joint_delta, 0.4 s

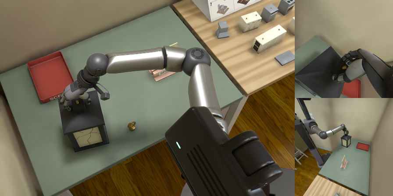R joints 90 83 91 101 -84 -55 -10, 502 -314 1040, 0 0 -100, 90 45 0, 53, tips 12 7 105, 18 72 105, 4 73 106, -11 73 102. Torso joints 837. Base. Camera 159 179 2002, 10 -50 -86, -98 -19 -1

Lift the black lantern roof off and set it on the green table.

R495500494500498510499498t500502500i500498500m500498500r500498500 B500500500
